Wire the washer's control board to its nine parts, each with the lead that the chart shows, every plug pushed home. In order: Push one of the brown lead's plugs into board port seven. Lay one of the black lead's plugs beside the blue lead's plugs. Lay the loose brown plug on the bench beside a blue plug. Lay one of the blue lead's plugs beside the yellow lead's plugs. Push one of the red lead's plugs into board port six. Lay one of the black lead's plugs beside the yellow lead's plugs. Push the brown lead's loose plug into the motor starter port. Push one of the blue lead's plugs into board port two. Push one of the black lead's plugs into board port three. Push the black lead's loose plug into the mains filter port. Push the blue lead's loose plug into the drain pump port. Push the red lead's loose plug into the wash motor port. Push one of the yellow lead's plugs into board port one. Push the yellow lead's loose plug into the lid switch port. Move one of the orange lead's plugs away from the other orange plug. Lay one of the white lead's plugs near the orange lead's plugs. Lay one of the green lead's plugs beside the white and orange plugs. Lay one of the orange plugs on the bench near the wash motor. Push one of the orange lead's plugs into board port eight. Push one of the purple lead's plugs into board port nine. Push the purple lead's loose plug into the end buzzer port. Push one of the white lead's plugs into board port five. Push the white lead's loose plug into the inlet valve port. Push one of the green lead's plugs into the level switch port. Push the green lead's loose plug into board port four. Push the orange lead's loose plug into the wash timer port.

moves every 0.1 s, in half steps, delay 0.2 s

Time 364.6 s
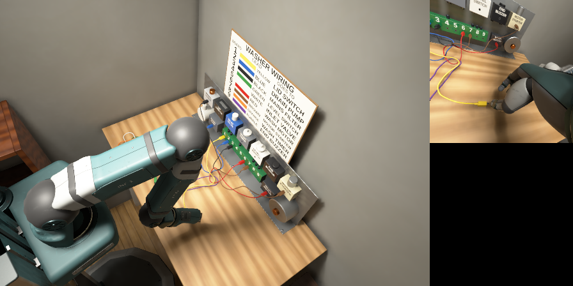C553 R492759358501596528600499501015t515526624i515568625m507543574e491626349

R497542530471452495500
R499546522479464497500
R499552513487480499500
R497546505496492500500
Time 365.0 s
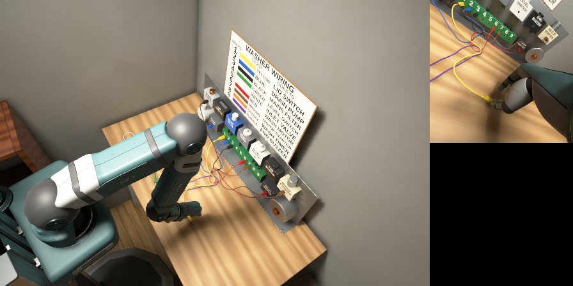C553 R492769363499600505593499537015t515526624i515568625m507543574e490633357

R496534503t500504500i500496500
R497518501
Rt500504500i500496500
Rt500503500i500496500
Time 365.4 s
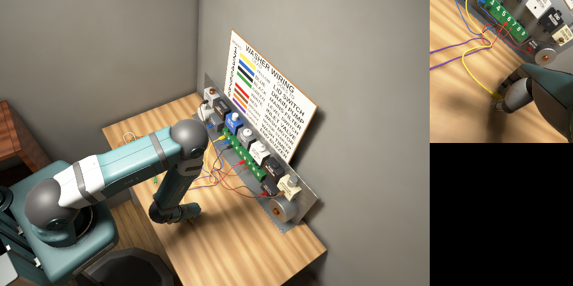C553 R491777364498600503592500540011t515528624i515565625m507543574e491640359

Rt500503500i500496500
Rt500503500i500496500
Rt500503500i500496500
Rt500503500i500496500
